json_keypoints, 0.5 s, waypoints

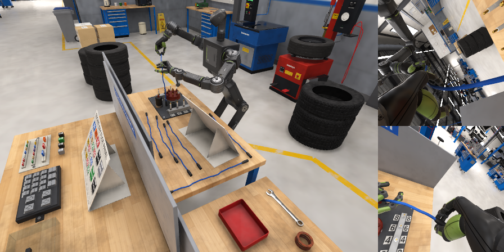R 456 -202 1191, -2 5 -100, 92 -40 -4, 9, tips 15 34 124, 23 58 125, 6 59 125, -10 42 56, -22 42 51. L 549 -54 1133, 83 -56 -3, 55 82 -15, 46, tips 15 -18 124, 23 -76 126, 6 -81 125, -10 -41 66, -21 -40 59. Base. Camera 1011 1430 1708, -36 -72 -59, -90 44 0
{"right": {"points": [457.9, -208.5, 1310.9, 442.5, -196.5, 1191.7, 468.8, -207.8, 1190.6], "thumb": [14.7, 34.3, 123.8], "index": [22.9, 57.5, 125.1], "middle": [5.9, 58.6, 124.7], "ring": [-10.0, 42.4, 56.1], "little": [-21.8, 41.6, 51.1]}, "left": {"points": [449.4, 13.6, 1136.4, 566.9, -26.7, 1128.1, 530.5, -80.8, 1138.2], "thumb": [15.3, -17.5, 124.2], "index": [23.3, -76.1, 125.5], "middle": [5.9, -80.9, 124.7], "ring": [-9.7, -40.6, 66.3], "little": [-21.5, -39.5, 59.4]}, "base": [0.0, 0.0, 0.000]}

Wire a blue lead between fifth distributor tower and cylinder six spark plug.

{"right": {"points": [457.9, -208.4, 1310.9, 446.5, -198.1, 1191.5, 464.8, -206.0, 1190.7], "thumb": [16.8, 51.8, 117.8], "index": [21.5, 48.9, 122.0], "middle": [6.1, 50.6, 121.2], "ring": [-10.5, 41.9, 56.6], "little": [-21.3, 41.1, 51.5]}, "left": {"points": [414.1, 35.0, 1137.9, 531.0, -5.9, 1129.6, 495.6, -58.7, 1139.5], "thumb": [15.4, -17.4, 124.2], "index": [23.3, -76.2, 125.5], "middle": [6.0, -76.5, 125.4], "ring": [-9.7, -40.5, 66.4], "little": [-20.9, -39.6, 58.9]}, "base": [-0.2, -0.1, -0.001]}
